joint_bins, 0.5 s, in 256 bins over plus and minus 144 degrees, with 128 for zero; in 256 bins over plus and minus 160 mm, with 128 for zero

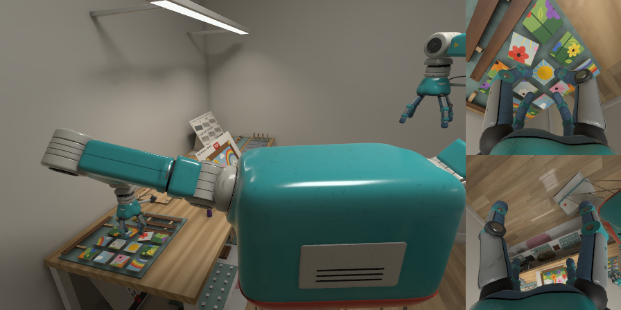R joints 17 146 1 106 -31 93 105, 281 -395 464, 0 0 -100, 0 100 0, 126, tips 0 -73 123, 72 0 123, 0 72 123, -72 0 123. L joints 53 113 -89 108 -78 52 -105, 267 597 90, -2 0 -100, -31 -95 1, 49, tips 0 31 123, 31 0 123, 0 -31 123, -31 0 123. Torso joints 520. Base. Camera -486 206 654, 94 1 -35, 0 -100 -4

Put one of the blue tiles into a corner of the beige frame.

128 128 128 128 128 128 128 255 128 128 128 128 128 128 128 128 128 128 128 128 127 127 127 127 128 126 128 100 128 128 128 128 128 128 128 128 128 128 128 128 128 128 128 128
